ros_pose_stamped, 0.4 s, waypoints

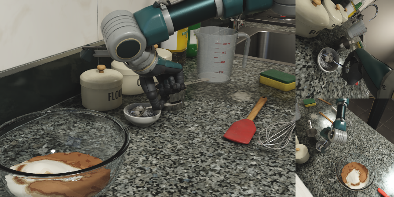R 531 -486 48, -28 8 -96, -59 -80 10, 0, tips 18 36 107, 20 52 107, 7 44 65, -10 42 58, -21 41 52. Camera 747 263 391, -21 -90 -38, -98 22 2
pose: {position: {x: 0.5310, y: -0.4858, z: 0.0478}, orientation: {x: 0.937, y: -0.317, z: -0.146, w: 0.005}}
gripper: {position: 0.0000}
thumb: {thumb_x: 0.0176, thumb_y: 0.0363, thumb_z: 0.1069}
index: {index_x: 0.0196, index_y: 0.0522, index_z: 0.1068}
middle: {middle_x: 0.0066, middle_y: 0.0445, middle_z: 0.0646}
ring: {ring_x: -0.0101, ring_y: 0.0420, ring_z: 0.0575}
little: {little_x: -0.0214, little_y: 0.0411, little_z: 0.0523}

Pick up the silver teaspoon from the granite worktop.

pose: {position: {x: 0.5294, y: -0.4855, z: 0.0324}, orientation: {x: 0.944, y: -0.326, z: -0.021, w: 0.050}}
thumb: {thumb_x: 0.0185, thumb_y: 0.0423, thumb_z: 0.1039}
index: {index_x: 0.0206, index_y: 0.0481, index_z: 0.1047}
middle: {middle_x: 0.0066, middle_y: 0.0445, middle_z: 0.0645}
ring: {ring_x: -0.0101, ring_y: 0.0428, ring_z: 0.0574}
little: {little_x: -0.0210, little_y: 0.0414, little_z: 0.0521}
